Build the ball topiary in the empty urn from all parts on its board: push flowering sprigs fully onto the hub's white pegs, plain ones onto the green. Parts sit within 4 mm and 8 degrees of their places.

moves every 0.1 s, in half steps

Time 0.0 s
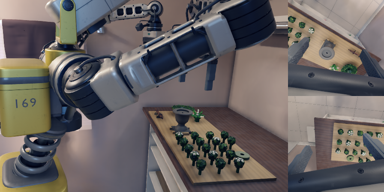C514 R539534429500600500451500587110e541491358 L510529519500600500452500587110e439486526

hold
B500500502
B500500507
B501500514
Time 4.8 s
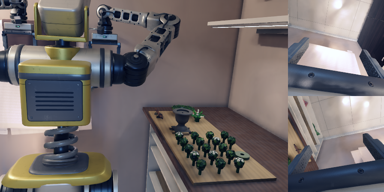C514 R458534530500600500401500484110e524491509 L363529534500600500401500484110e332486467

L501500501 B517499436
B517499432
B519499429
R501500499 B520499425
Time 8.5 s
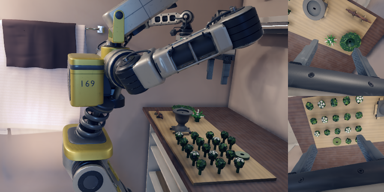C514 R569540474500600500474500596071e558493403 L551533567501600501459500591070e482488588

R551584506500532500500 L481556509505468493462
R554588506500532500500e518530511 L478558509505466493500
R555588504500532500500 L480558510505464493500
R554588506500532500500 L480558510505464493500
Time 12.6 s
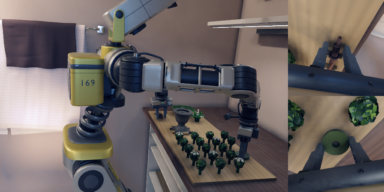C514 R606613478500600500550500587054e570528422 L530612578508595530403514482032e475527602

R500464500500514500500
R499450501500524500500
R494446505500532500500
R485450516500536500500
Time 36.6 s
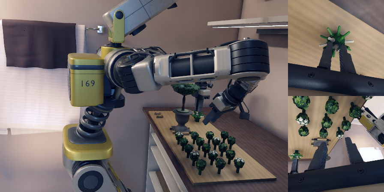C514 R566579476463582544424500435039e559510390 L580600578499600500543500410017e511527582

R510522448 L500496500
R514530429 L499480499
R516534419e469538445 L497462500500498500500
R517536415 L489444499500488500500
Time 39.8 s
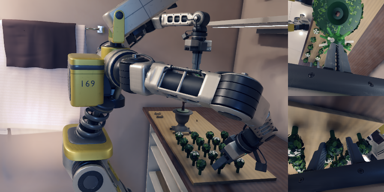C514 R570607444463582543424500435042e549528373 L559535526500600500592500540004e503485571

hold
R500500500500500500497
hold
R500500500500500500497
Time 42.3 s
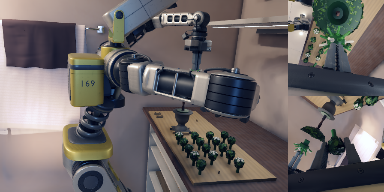C514 R561561477467541585450569447034e544526368 L559535526500600500592500540004e502484570

R483452544533492489500
R482450543535490488500
R482452543533490486500
R483452544533490486500
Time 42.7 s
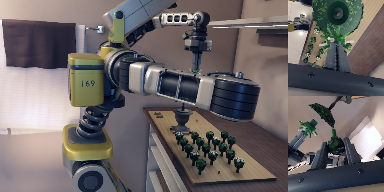C514 R557550487464522590460584463034e547528371 L559535526500600500592500540004e502484570

R482452546533492486500
R483452550532492488500
R486454556530492489500
R496466565520494493500
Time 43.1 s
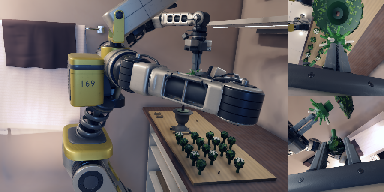C514 R554540499459505591470594482034e554533378 L559535526500600500592500540004e502484570

R505482565
R505492541
R504498513500500500500
hold
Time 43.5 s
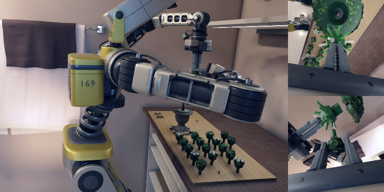C514 R555538506458503591471594483034e559534386 L559535526500600500592500540004e502484570

hold
R500498503500502500509
R500498506
R500500508500502500500
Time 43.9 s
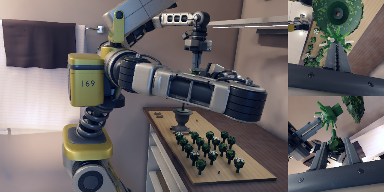C514 R555538507459503591471594483034e559534387 L559535526500600500592500540004e502484570

R501502510
R501502510
R502502511
R502504514
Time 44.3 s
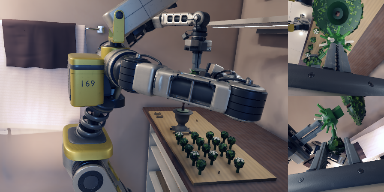C514 R555539509460503591471594483034e560534389 L559535526500600500592500540004e502484570

R505504517e509496516
R505504517
R502504514
R501502507
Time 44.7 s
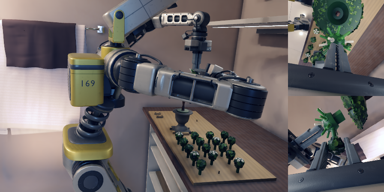C514 R555539512460503591471594484034e562534392 L559535526500600500592500540004e502484570

hold
hold
R500500500500500500510
R500500500500500500507
R502500496
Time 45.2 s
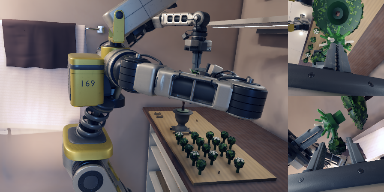C514 R556539513460503591470594484041e562534392 L559535526500600500592500540004e502484570

R505498469
R506498438497500500500
R506508417489502502500
R505522412481502506500
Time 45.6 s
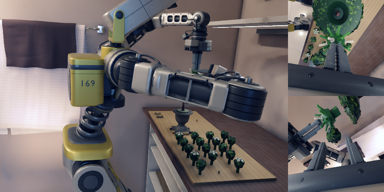C514 R557540501460507592470593480041e556532382 L559535526500600500592500540004e502484571

R501538426474502507500 L500500500500506500500
R499548442467502508500 L500500500500514500500
R500552449464502508500 L501500501500524500500
R500554449464504511500 L501500501500530500500
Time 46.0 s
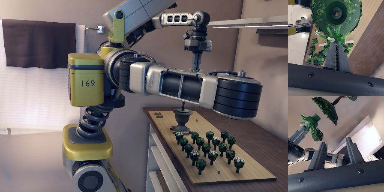C514 R557549487461525589464584461041e549527373 L559535526500600500595500530004e503485571

R497554449464504511500 L500500500500532500500
R497552449464502508500 L500500500500532500500
R499550448464502508500 L499500501500532500500
R500550446465504509500 L500500500500532500500
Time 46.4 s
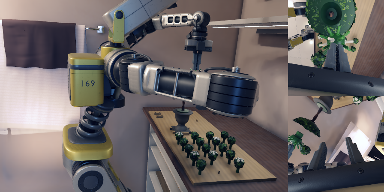C514 R557561475461545580457568441041e544525368 L559535526500600500600500506004e504487572

R497552446465504509500 L500500500500532500500
R497552446464504508500 L500500500500532500500
R497550446463502509500 L500500500500526500500
R497550446465502509500 L500498500500518500500
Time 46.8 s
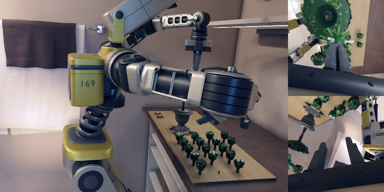C514 R556572463460562567450547427041e541525366 L559535526500600499599500483004e504488572

R499550445465504509500e495492497 L500498500500510500500
R497550443464504508500
R497548446464502508500
R496550445464502511500
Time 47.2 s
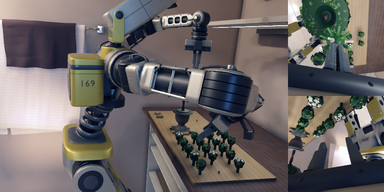C514 R556583451457575550446523419041e541524365 L559535526500600499598500478004e504488572

R494558446465504509500
R494568452467504508500
R493576471478502506500
R492578491491500502500
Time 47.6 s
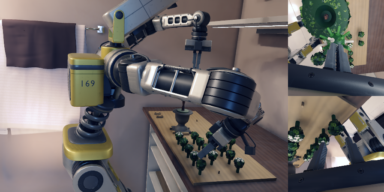C514 R554598441453581534443501418041e543526367 L559535526500600499598500479004e504488572

R492560497
R493538495499500499500
R496516496
R499504499
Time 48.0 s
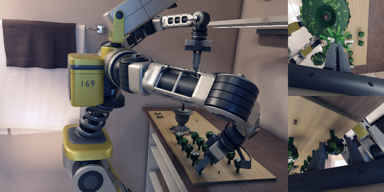C514 R553607440453582532443500418041e545528369 L559535526500600499598500479004e504488572

hold
hold
R500500500500500500497
R500500500500500500496
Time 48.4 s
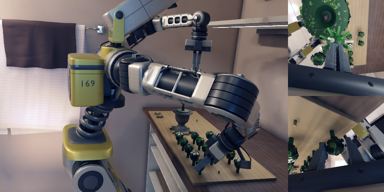C514 R553607440453582532443500418038e545528369 L559535526500600499598500479004e504488572

R500500500500500500497
hold
R500500500500500500497
hold
